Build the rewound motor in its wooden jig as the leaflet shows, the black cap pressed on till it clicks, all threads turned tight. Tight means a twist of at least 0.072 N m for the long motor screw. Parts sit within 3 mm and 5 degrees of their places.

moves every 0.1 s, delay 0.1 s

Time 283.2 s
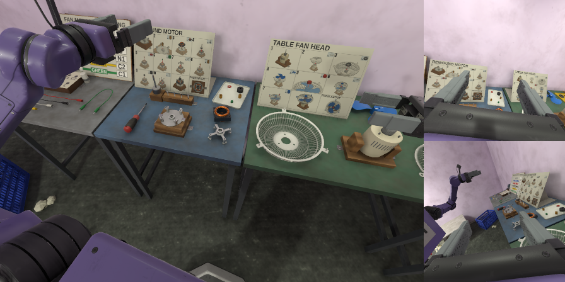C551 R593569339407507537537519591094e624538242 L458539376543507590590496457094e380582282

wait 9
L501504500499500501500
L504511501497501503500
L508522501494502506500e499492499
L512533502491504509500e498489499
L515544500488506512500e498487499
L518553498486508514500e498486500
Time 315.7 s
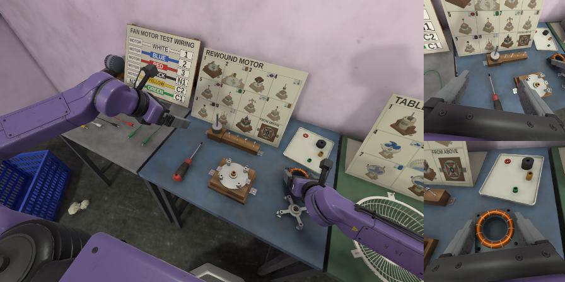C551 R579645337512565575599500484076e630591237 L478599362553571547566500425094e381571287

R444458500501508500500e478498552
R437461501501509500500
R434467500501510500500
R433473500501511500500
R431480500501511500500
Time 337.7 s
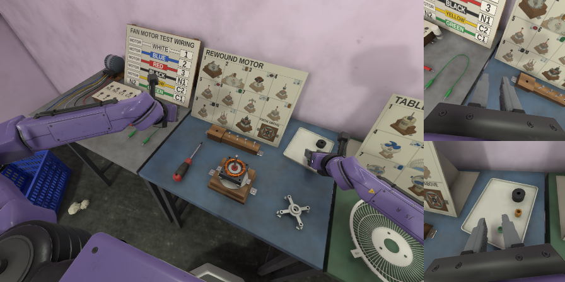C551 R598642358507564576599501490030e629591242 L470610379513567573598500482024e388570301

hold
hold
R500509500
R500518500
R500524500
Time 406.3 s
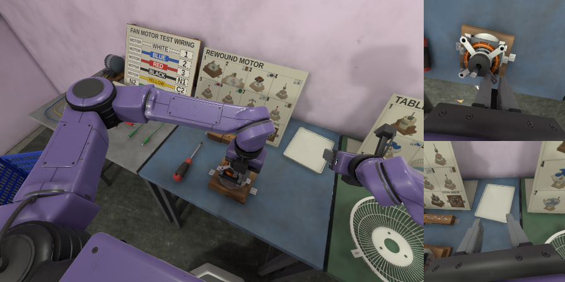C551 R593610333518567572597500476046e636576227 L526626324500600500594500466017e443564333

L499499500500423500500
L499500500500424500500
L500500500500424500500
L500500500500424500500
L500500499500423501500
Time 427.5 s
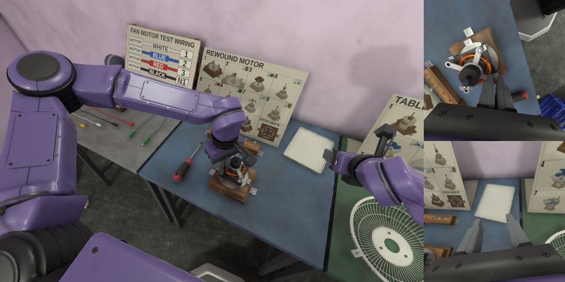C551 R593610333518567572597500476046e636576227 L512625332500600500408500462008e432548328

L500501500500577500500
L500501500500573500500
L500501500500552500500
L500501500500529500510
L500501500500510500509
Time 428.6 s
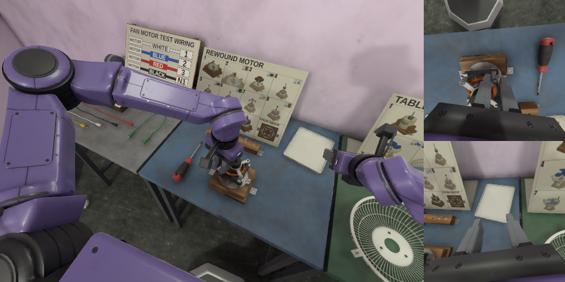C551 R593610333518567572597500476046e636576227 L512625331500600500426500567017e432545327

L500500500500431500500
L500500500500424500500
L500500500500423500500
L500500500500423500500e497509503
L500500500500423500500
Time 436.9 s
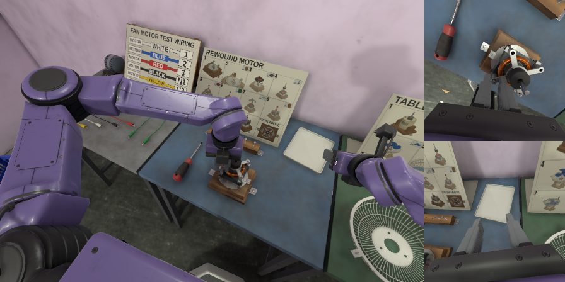C551 R593610333518567572597500476046e636576227 L512626332500600500600500497017e430556330

L499500499500423500500
L500500500500423501500e499513502
L500500499500423501500
L500500500500423501500
L500500500500423500500
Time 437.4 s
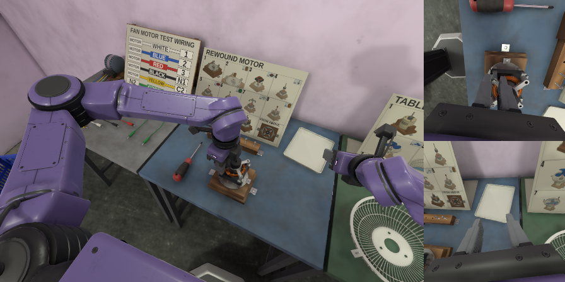C551 R593610333518567572597500476046e636576227 L512625331500600500547500588017e429560330

L500500500500427500483
L500500500500448500500
L500500500500471500500
hold
L500500500500502500500
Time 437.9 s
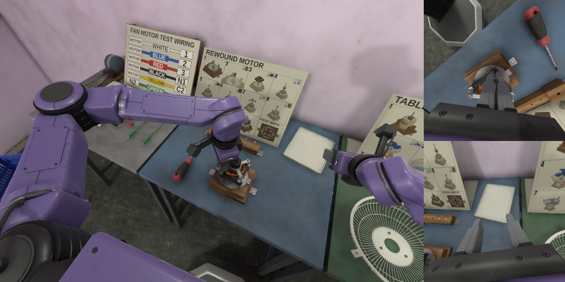C551 R593610333518567572597500476046e636576227 L512625331500600500471500596008e429564331

L500500500500525500500
L500500500500549500500
L500500500500567500500
L500500500500574500500
L500500500500576500500
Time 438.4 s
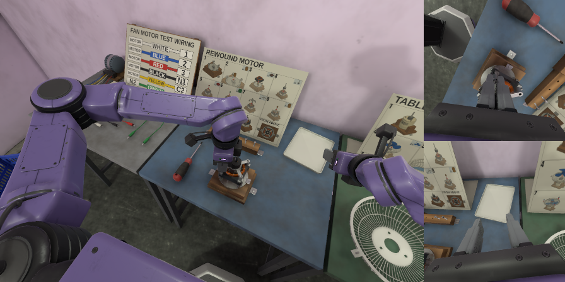C551 R593610333518567572597500476046e636576227 L512625331500600500523500597008e429562331

L500500500500577500500
L500500501500577500500
L500500501500577500500
L500500501500577499500
L500500501500577499500
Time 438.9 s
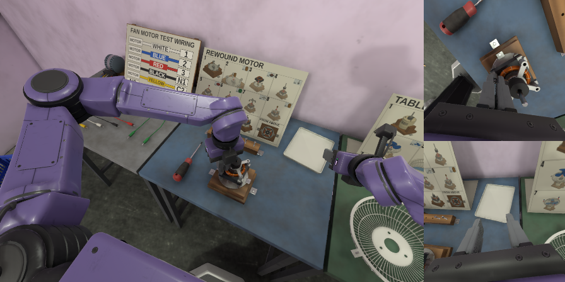C551 R593610333518567572597500476046e636576227 L512625331500600499597501524008e430557330

L500500501500577499500e501495499
L500500501501577499500
L501500501501577499500
L501500501500577499500
L501501501500577500500
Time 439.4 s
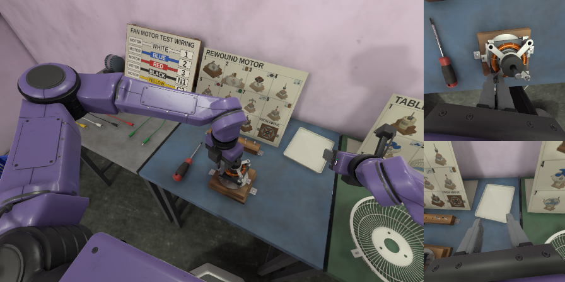C551 R593610333518567572597500476046e636576227 L512626331500600500565500424008e430554330

L501501501500577500500
L501501500500577500500
L501501500500577499500
L501501500500577499500
L501501500500577499500
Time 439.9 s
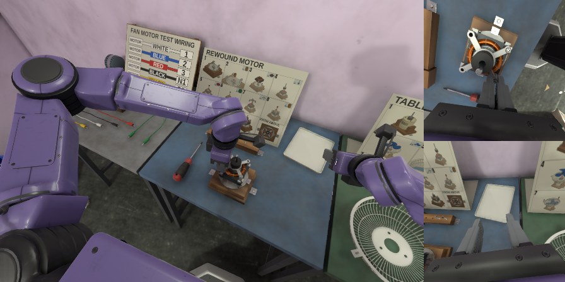C551 R593610333518567572597500476046e636576227 L512626331500600500461500408008e431550329

L501501500500577500500
L501501500500577500500
L501501500500577500500
L501501500500577500500
L501501500500577500500
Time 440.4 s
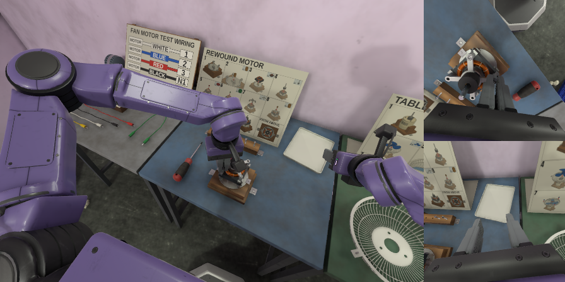C551 R593610333518567572597500476046e636576227 L512626332500600500400500494008e432547328

L500501500500573500500e501498499
L500501500500553500500
L500501500500529500510
L500501500500510500509
hold
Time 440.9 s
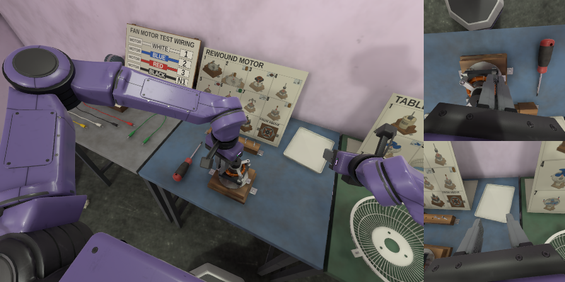C551 R593610333518567572597500476046e636576227 L512625332500600500426500567017e432545327

hold
hold
hold
L500500500500476500500
L500499500500451500500
L500499500500431500500
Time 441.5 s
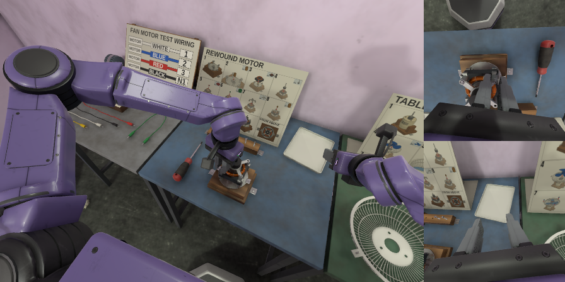C551 R593610333518567572597500476046e636576227 L512626332500600500419500558017e432546327

L500499500500424500500
L500500500500423500500
L500500500500423500500
L500500500500423500500
L500500500500423500500e497510503
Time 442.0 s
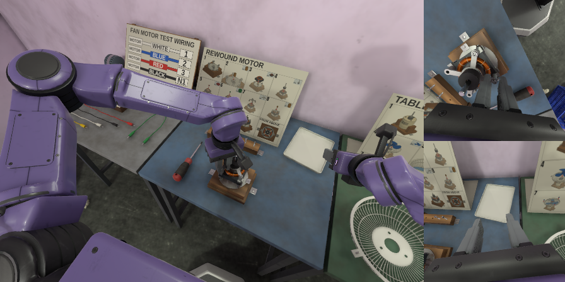C551 R593610333518567572597500476046e636576227 L512626332500600500410500456017e432547328

L500500500500423500500
L500500500500423500500
L500500500500423500500
L500500499500423500500
L500500499500423500500
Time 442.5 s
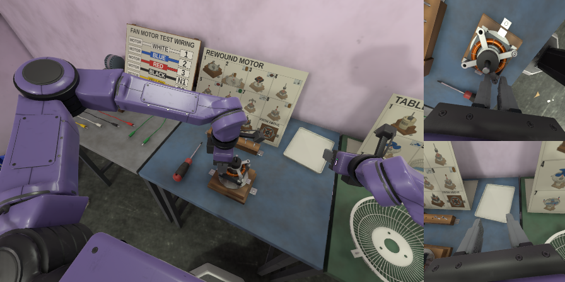C551 R593610333518567572597500476046e636576227 L512626332500600500499500400017e431551329

L500500500500423500500
L500500500500423500500
L500500500500423501500
L499499500500423501500
L500499500500423501500
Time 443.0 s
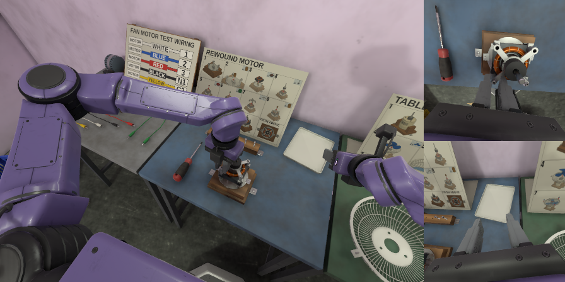C551 R593610333518567572597500476046e636576227 L512626331500600500589500454017e430554329

L500500500500423500500e497513502
L500500500501423500500
L500500500500423500500
L500500500500423500500
L500500500500423500500
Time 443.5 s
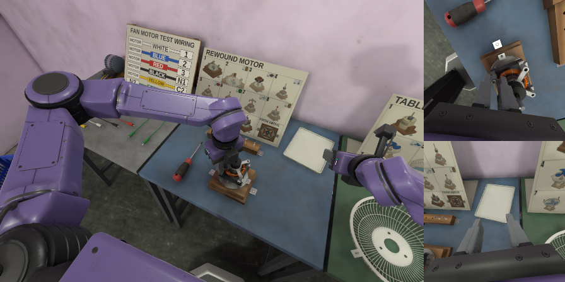C551 R593610333518567572597500476046e636576227 L512626331500600500581500559017e429559330

L500500500500423501500
L499500500500423501500
L500500500500427500483
L500500500500448500500
L500500500500472500500
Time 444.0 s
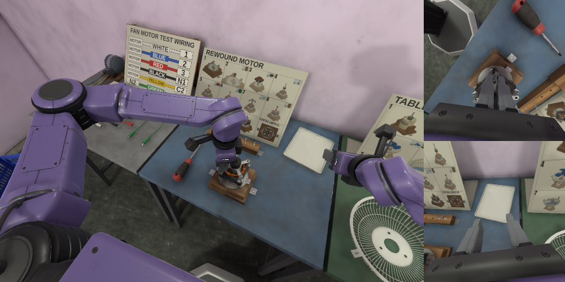C551 R593610333518567572597500476046e636576227 L512626331500600500485500599008e429563331

L500500500500490500500
L500500500500502500500
L500500500500524500500
L500500500500549500500
L500500500500567500500
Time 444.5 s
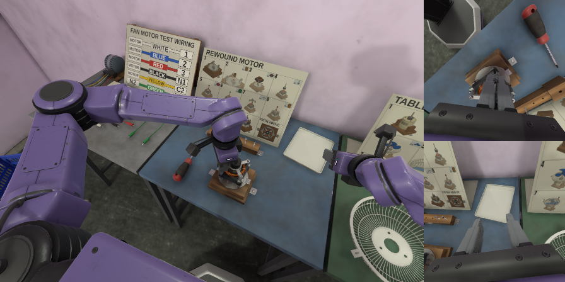C551 R593610333518567572597500476046e636576227 L512626331500600500483500599008e429564331

L500500500500575500500
L500500500500576500500
L500500500500577500500e501492499
L500500500500577500500
L500500500500577500500
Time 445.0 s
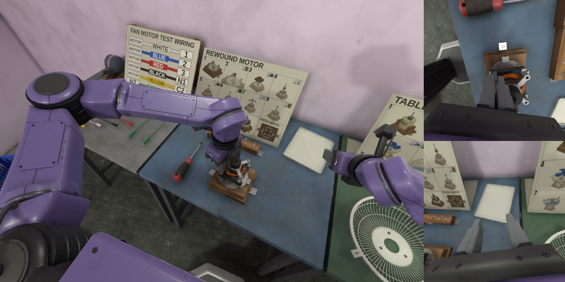C551 R593610333518567572597500476046e636576227 L512626331500600500578500563008e429559330

L500500500500577500500
L500500500500577500500
L500500501500577500500
L500500501500577500500
L500500500500577500500
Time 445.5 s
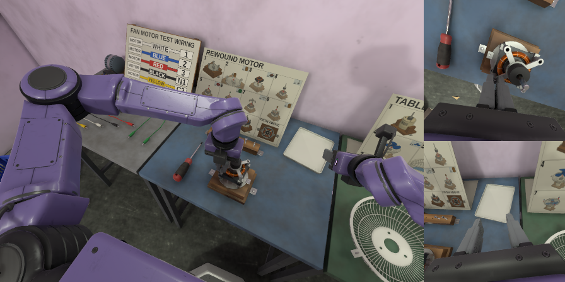C551 R593610333518567572597500476046e636576227 L512626331500600500591500458008e430555330

L501500500500577500500
L501500500500577500500
L501500500499577500500
L501499500499577500500
L501499500499577500500e500496499
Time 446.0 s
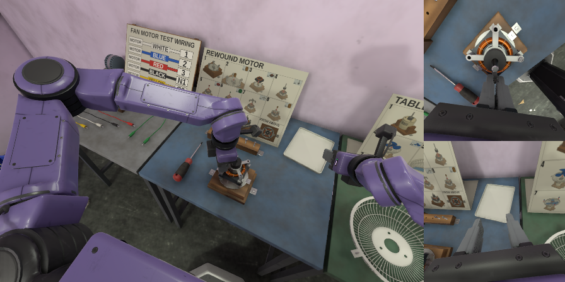C551 R593610333518567572597500476046e636576227 L512626331499600500504500400008e431551329

L501499500500577499500
L501499500500577499500
L501499500500577499500
L501499500500577500500
L501499500500577500500
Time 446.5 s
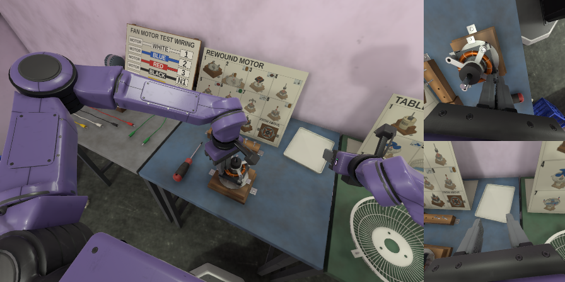C551 R593610333518567572597500476046e636576227 L512626331500600500412500452008e432549328

L500499500500577500500
L500499500500577500500
L500499500500573500500
L500499500500553500500
L500499500500529500510
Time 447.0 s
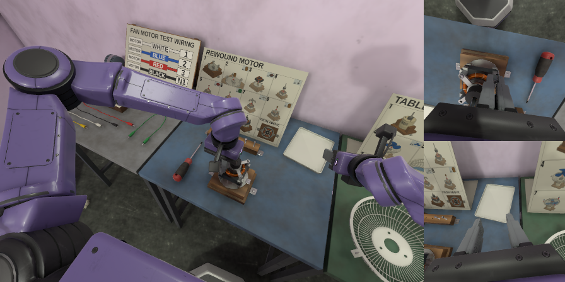C551 R593610333518567572597500476046e636576227 L512626331500600500417500555008e432546327

L500499500500510500509
hold
hold
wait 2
L500500500500475500500
L500500500500451500500
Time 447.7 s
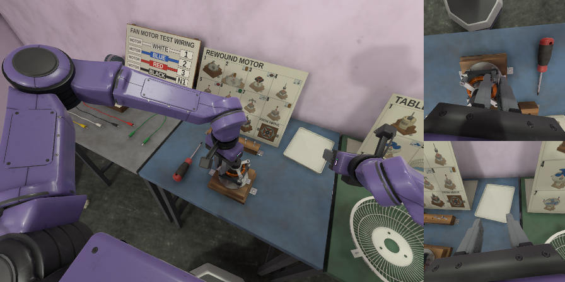C551 R593610333518567572597500476046e636576227 L512626331500600500426500568017e432545327

L500500500500431500500
L500500500500425500500e498508502
L500500500500424500500
L500500500500424500500
L500500500500424500500
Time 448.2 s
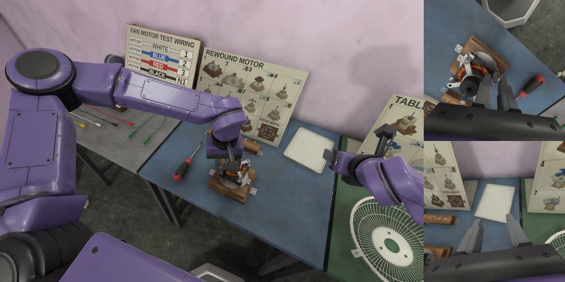C551 R593610333518567572597500476046e636576227 L512625331500600500401500488017e432547328

L500500500500423500500
L500500500500423500500
L500500500500423500500
L500501500500424500500
L500501500500424500500e498509502
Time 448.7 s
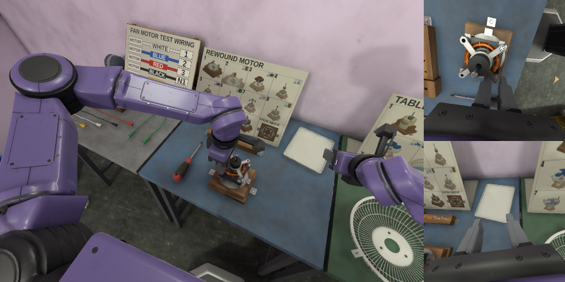C551 R593610333518567572597500476046e636576227 L512625332500600500465500406017e431549328

L500500500500424500500
L500500500500423500500
L500500499500423501500
L500500500500428501483e497509502
L500500500500448501500
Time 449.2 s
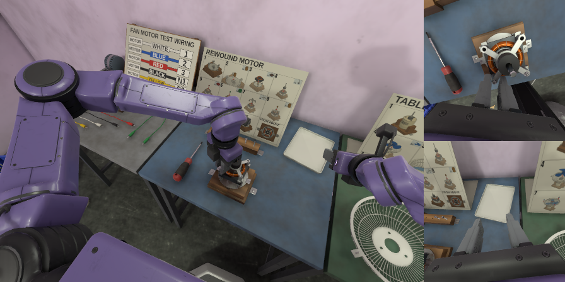C551 R593610333518567572597500476046e636576227 L512625332500600500568500427017e430553329

L500500500501472500500
hold
L500500500500502500500
L500500500500523500500
L500500500500545500500
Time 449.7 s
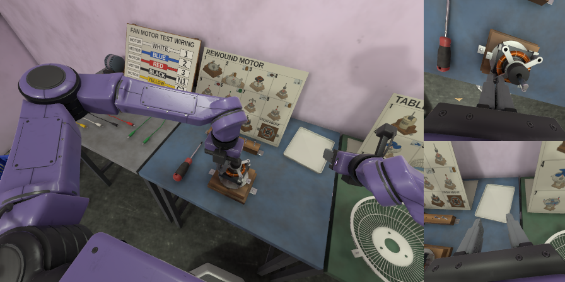C551 R593610333518567572597500476046e636576227 L512625331500600500593500464008e430554329

L500500500500562500500
L500501500500569500500
L500501500500571500500
L500501500500571500500
L500501500500571500500
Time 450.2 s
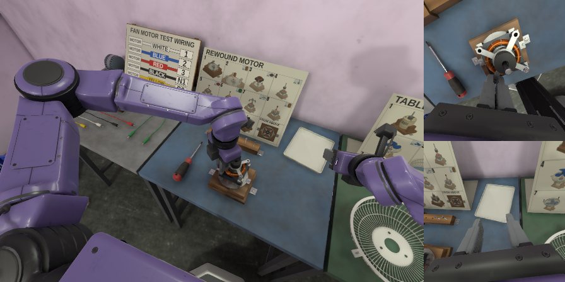C551 R593610333518567572597500476046e636576227 L512625332500600500539500408007e431551329

L500501500500571500500
L500501500500571500500
L500501500500571500500
L500501500500571500500e501498500
L500501500500572500500
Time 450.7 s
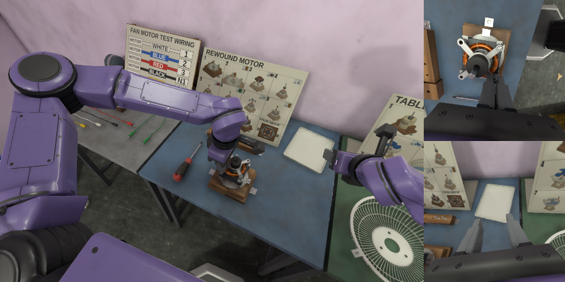C551 R593610333518567572597500476046e636576227 L512625331500600500442500418007e432548328

L500501501499572500500
L500501501499572500500
L500501501500571500500
L500501501500568500500
L500501501500554500500
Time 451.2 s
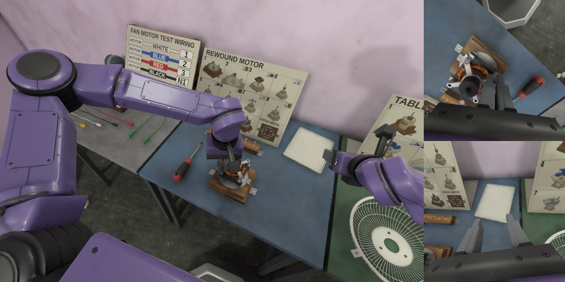C551 R593610333518567572597500476046e636576227 L512626331500600500400500508007e432547328

L501501501500537500500
L501501501500519500500
hold
hold
hold
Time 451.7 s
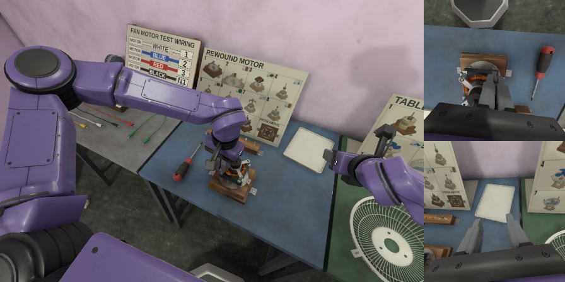C551 R593610333518567572597500476046e636576227 L512626331500600500418500557007e433546328

hold
L500500500500500500500
hold
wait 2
L500500500500500500510
hold
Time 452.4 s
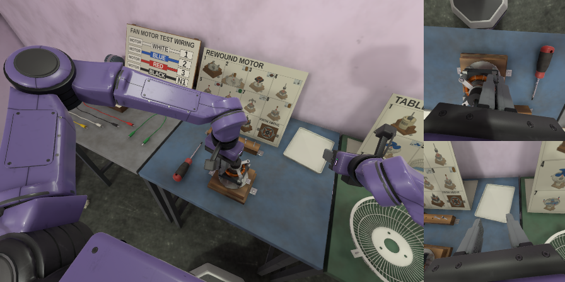C551 R593610333518567572597500476046e636576227 L512626331499600500418500557007e432546327

hold
hold
L500495500
L501483501
L502467504500491499500
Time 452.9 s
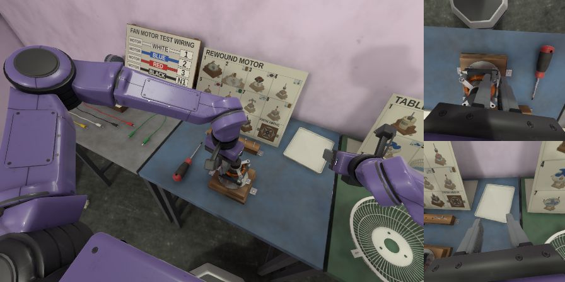C551 R593610333518567572597500476046e636576227 L512625331499600500418500557017e432545327

L503451508501470499500
L506446515500448500500
L511453524500434501500
L517472532500430500503
L521497536500429500500
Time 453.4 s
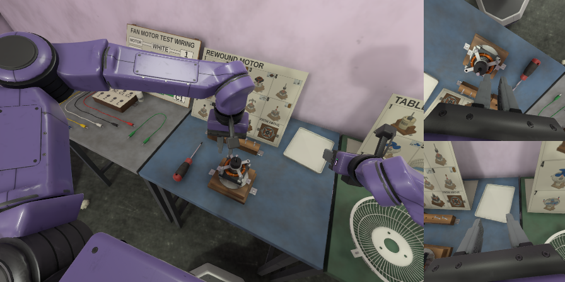C551 R593610333518567572597500476046e636576227 L515607337500600500400500504017e432539325

L522517536500429500500
L522529535500429500500
L521533534500429500500
L521535534501429500500
L521535534501428500500
